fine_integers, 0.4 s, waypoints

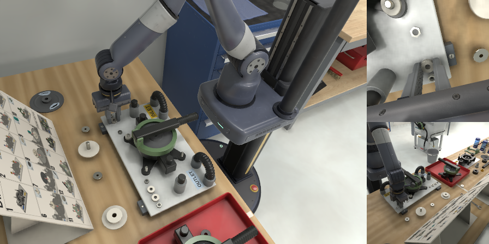R 509 -86 14, 0 0 -100, 100 0 0, 20. Base. Camera 709 546 740, -42 -53 -74, -86 50 13
50906,-8581,1381,-22186,-22196,-51,1971,0,0,0

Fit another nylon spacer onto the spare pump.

50935,-8484,5162,-22193,-22206,-56,1480,0,0,0
